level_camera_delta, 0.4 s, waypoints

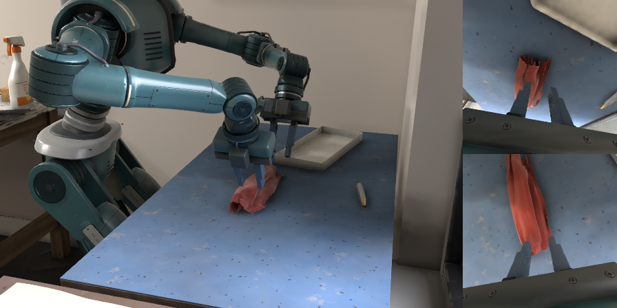R 43 405 1041, 15 90 42, 94 0 -35, 30. L 117 407 1236, -16 88 -45, 94 1 -33, 30. Base. Camera 475, 0 32 95, 100 -1 0

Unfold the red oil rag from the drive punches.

R522544506515500494500 L515553496486500505497 B500500500
